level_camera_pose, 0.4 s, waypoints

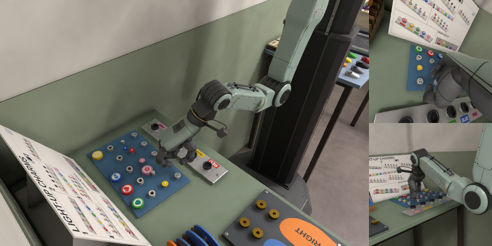R -18 675 583, 1 100 -5, -97 0 -24, 9, tips 22 36 129, 24 75 131, 8 52 90, -14 49 80. Camera 1535, 1 65 76, 100 -1 0
R495669396501600495403500476009t500500500i500500500m500500500r500500500

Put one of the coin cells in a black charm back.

R498670390503599488403500476007t500501500i499500500
